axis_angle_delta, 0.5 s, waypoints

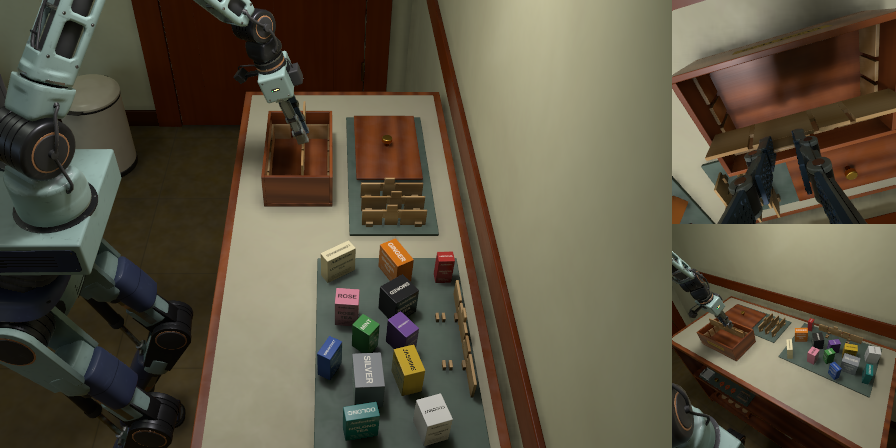R 471 329 146, 31 2 -95, 1 100 2, 23. Base. Camera 528 -906 1077, 1 71 -71, 100 -1 1

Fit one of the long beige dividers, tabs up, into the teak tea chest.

position: -0.1 0.0 -1.9; rotation: -0.03 -1.00 -0.02 0.5; gripper: 1.0
base: 0.0 0.0 0.0
